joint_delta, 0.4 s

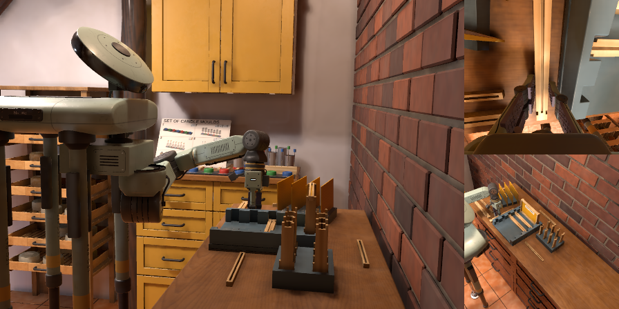R joints -101 97 67 120 64 103 154, 519 213 23, 0 -15 -99, 0 -99 15, 24. Torso joints 610. Base. Camera 707 -1307 411, -17 98 -12, 99 17 2

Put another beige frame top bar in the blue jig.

R503514484483482511503476 B500500500
